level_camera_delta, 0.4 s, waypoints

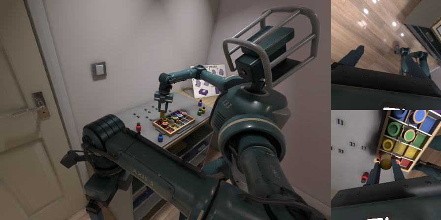R 23 519 868, -1 100 0, 98 1 -21, 30. L -95 404 228, 0 100 0, 28 0 96, 110. Base. Camera 650, 4 51 86, 100 -8 0

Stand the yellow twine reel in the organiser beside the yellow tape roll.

R553507491499504499470 L500500500 B500500500
